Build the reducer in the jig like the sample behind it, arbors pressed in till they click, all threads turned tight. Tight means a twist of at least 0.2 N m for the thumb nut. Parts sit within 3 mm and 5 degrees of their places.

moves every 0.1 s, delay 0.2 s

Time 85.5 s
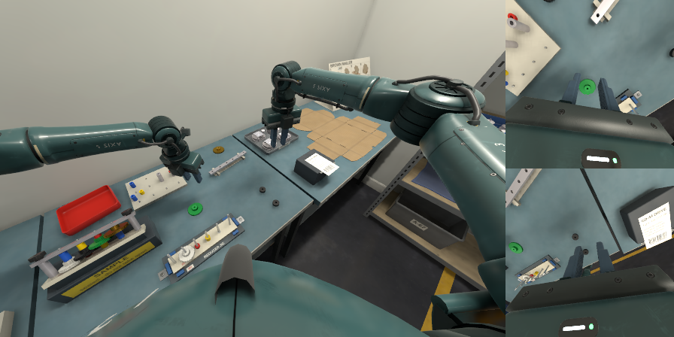C544 R523587369500600500594500535026e573531313 L447610353505598520597500475033e394538289

L479500554507489499500
L479501553507490499500
L480503553507490500500
L481508551507489500500
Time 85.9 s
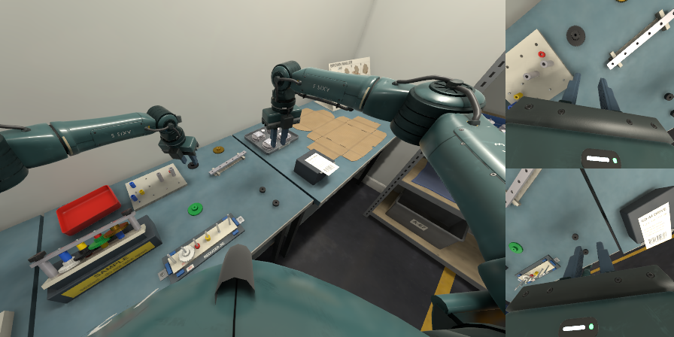C544 R523587369500600500594500535026e573531313 L438610375503596529600500491033e401541295

L483515546507489500500
L489529529506491501500
L496540512504495501500
L499538502
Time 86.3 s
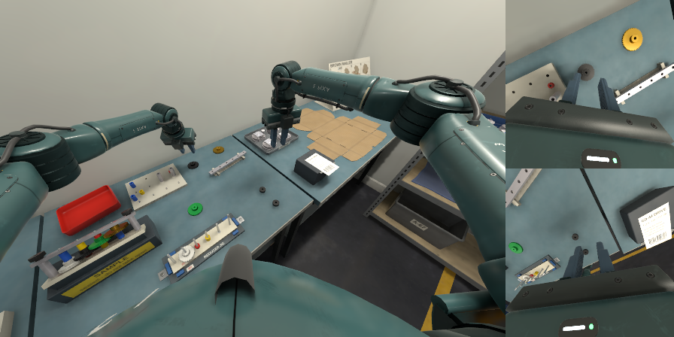C544 R523587369500600500594500535026e573531313 L431616393498593537600500505033e415548301

L500526501
L501513500
hold
hold
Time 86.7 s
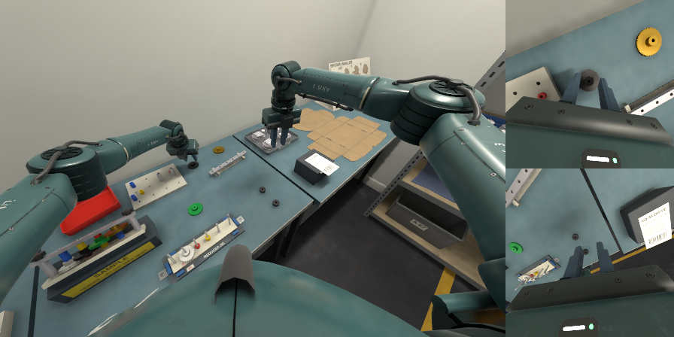C544 R523587369500600500594500535026e573531313 L430628393497592539600501507033e420554301

hold
L499507501
L499514502
L500514501
